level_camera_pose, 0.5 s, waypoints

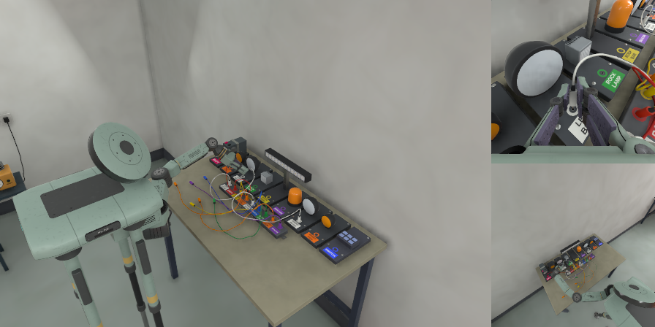R -26 1225 1813, 78 60 -19, -24 0 -97, 12. Base. Camera 1301, -1 55 84, 100 1 0
R494806703578560481476500403012 B500500500

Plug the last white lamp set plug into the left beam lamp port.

R494808703578560481476500403000
